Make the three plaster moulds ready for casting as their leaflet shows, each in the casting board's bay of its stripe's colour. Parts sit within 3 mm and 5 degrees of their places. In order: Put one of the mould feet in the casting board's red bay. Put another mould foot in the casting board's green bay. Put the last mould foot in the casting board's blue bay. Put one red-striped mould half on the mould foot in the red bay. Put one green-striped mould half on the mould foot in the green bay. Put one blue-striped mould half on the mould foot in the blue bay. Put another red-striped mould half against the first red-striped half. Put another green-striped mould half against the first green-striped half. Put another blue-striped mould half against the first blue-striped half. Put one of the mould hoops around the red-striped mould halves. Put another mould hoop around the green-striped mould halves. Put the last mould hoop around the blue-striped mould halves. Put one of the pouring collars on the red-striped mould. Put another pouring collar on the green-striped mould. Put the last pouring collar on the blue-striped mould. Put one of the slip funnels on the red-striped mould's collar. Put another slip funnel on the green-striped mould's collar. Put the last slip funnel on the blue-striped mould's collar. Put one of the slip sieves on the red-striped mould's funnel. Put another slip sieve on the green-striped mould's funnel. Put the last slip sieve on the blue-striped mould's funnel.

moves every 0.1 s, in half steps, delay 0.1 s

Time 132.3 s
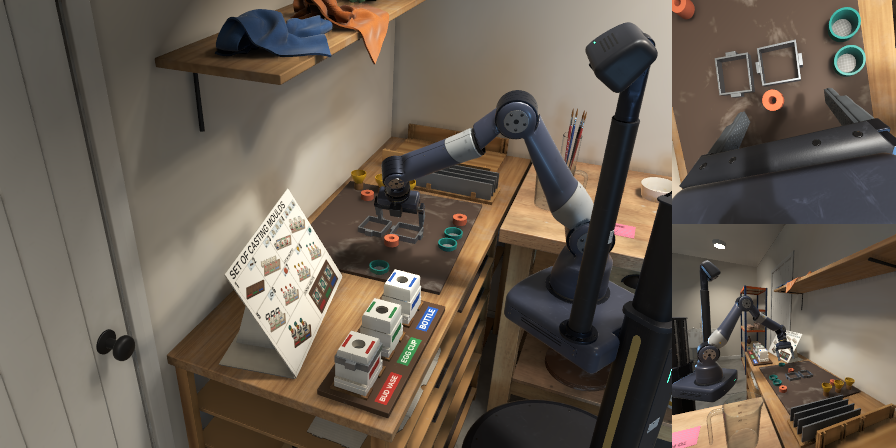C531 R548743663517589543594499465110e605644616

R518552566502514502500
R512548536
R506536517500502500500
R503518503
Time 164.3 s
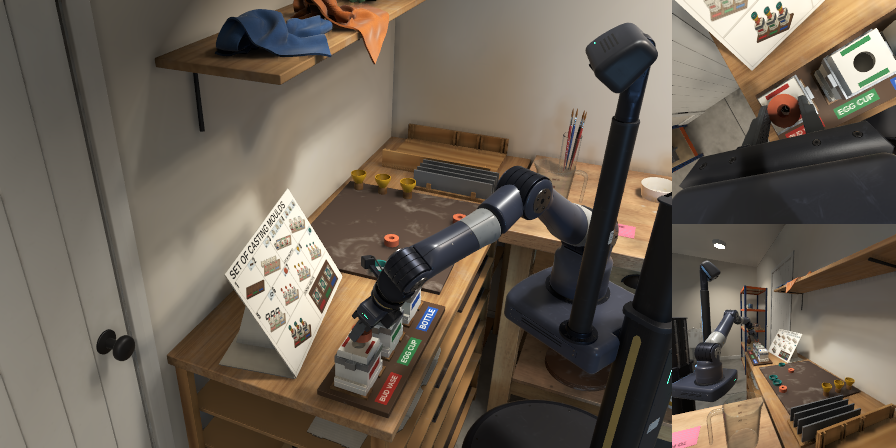C531 R511731522464589529564500577041e599664554

R491514506504500501500
R493516506
R499512504
R502514502
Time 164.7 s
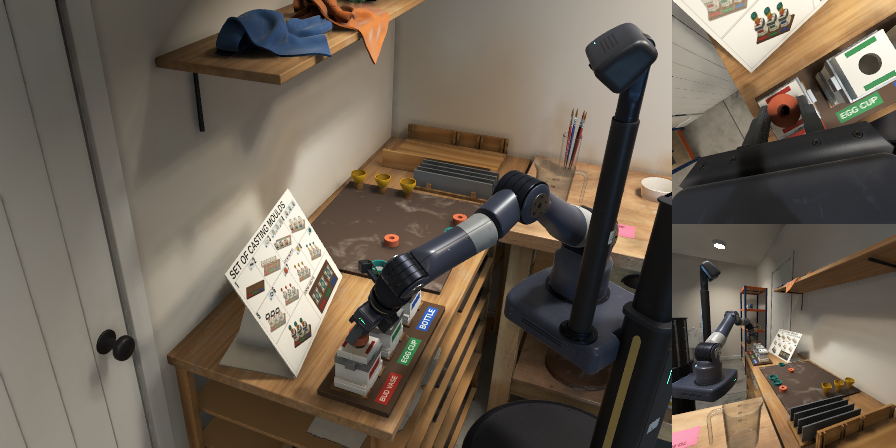C531 R510735523464588531564499577041e598667554

R502518502
R502512502
hold
hold
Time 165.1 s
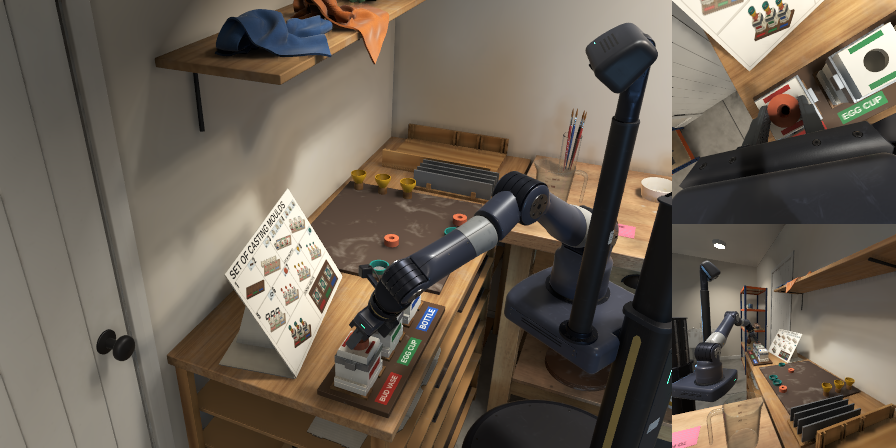C531 R510737523464588531564499577041e598667553

R500500502500500500521
hold
hold
R502498502
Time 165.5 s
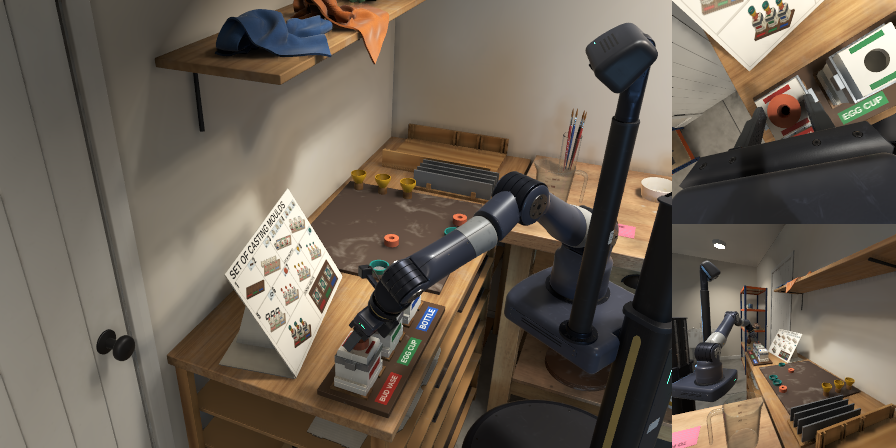C531 R510737523464588531564499577062e598667553

hold
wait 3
R500478502
R503456505
R511436522500502500500
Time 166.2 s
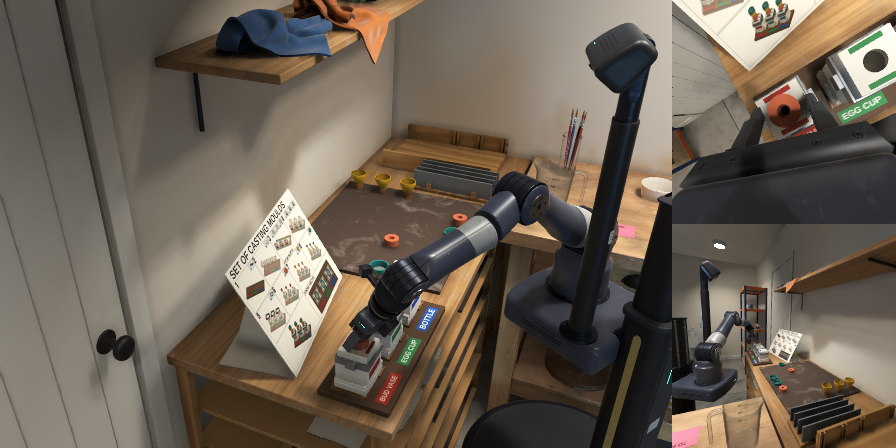C531 R510734523464588531564499577062e598666554

R522428546500502498500
R537444578497504495500
R551472604494508493500
R555498615492510491500
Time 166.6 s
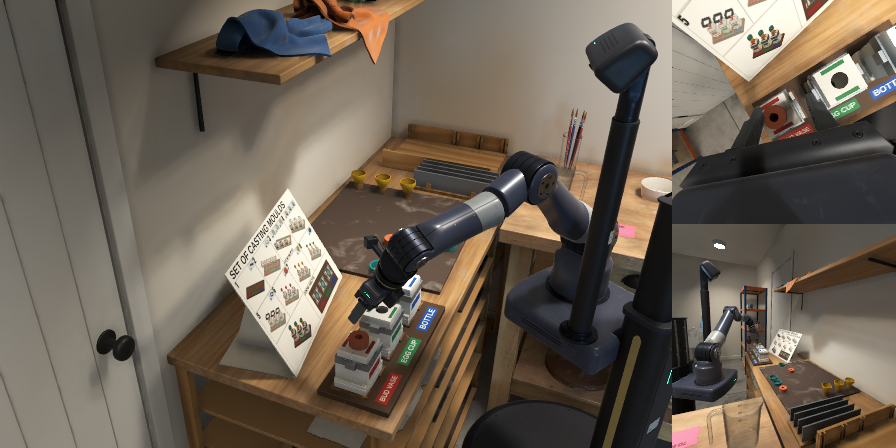C531 R516722535467589531565499576062e606651565

R557510615492510491500
R558516616492510491500
R557516615492512491500
R557518615492512490500
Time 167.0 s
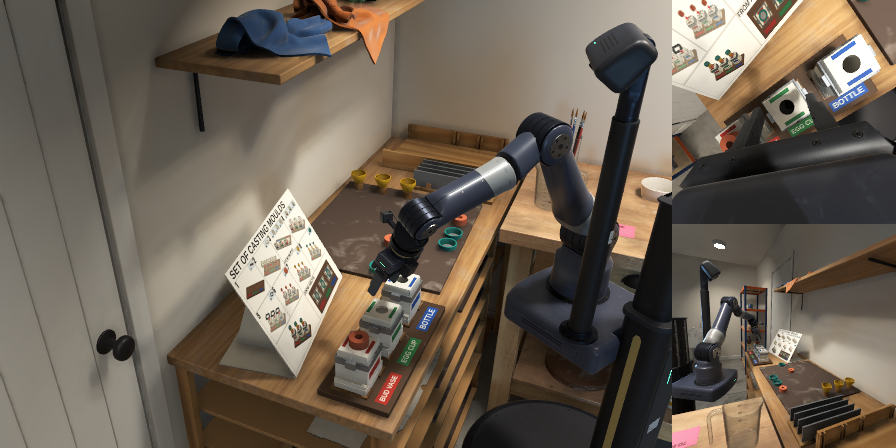C531 R530725563475593526572500570062e616639580

R557518615490512490500
R557518615490512490500
R557518613490512490500
R557518613490512490500
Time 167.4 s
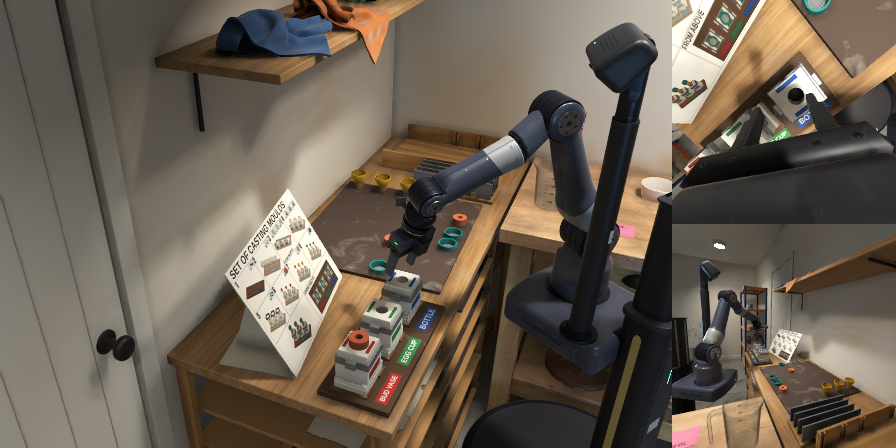C531 R541729584483596521577500564062e624633591

R560518616490514490500
R559516614490514492500
R557516615488512492500
R557518613488512490500
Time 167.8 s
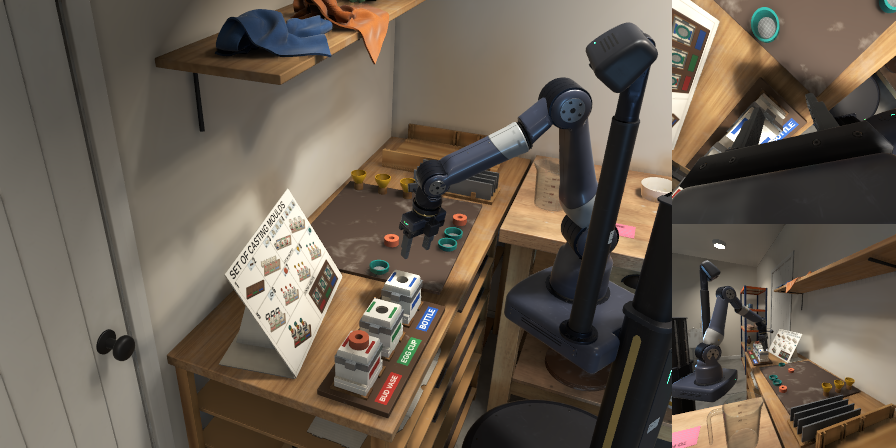C531 R553733609491599514583500556062e630630601

R557518613488514490500
R559518612488514492500
R559518614490512492500
R557518613490512492500
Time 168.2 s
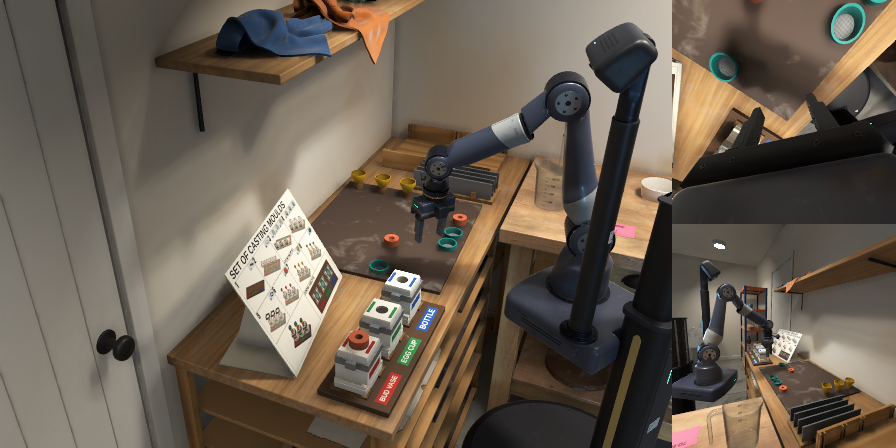C531 R566737633497600504588500548062e632630610

R557518615488512492500
R557518615489512494500
R557520615491512494500
R557520613491510494500
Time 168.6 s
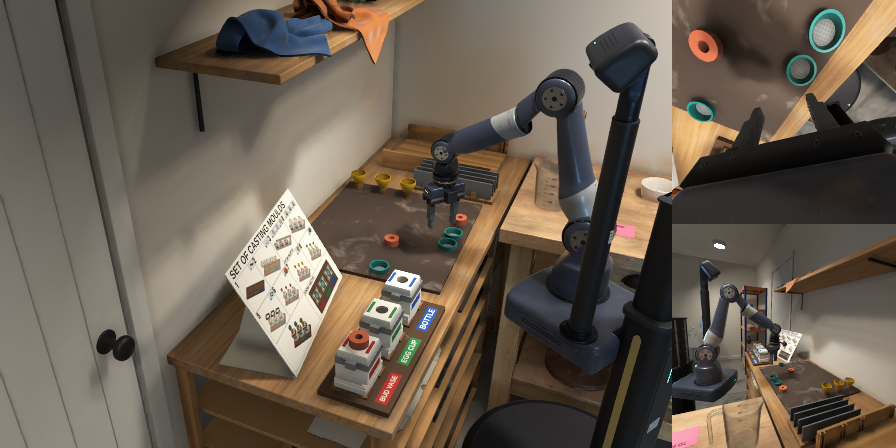C531 R578741657502600495592501539062e631632622

R557520613491510494500
R554522611493510495500
R552526608493508495500
R546526590493506497500
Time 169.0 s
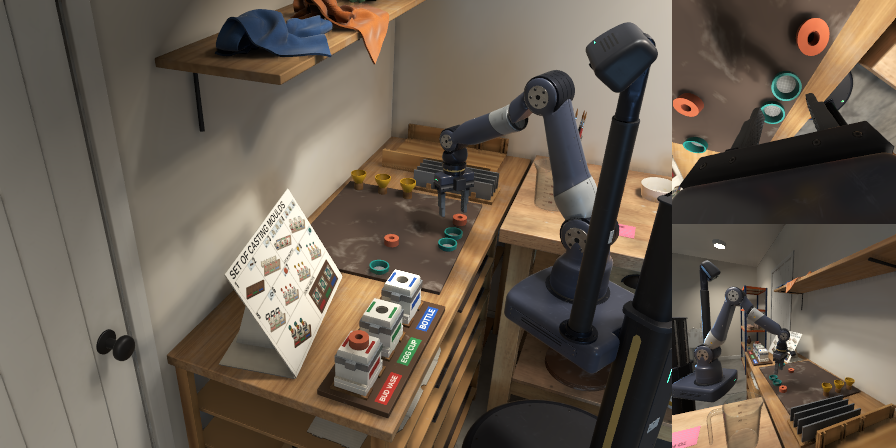C531 R590746681504599487595500532062e629639638

R539526576495504497500
R525522552
R515520532500502498500
R507512513
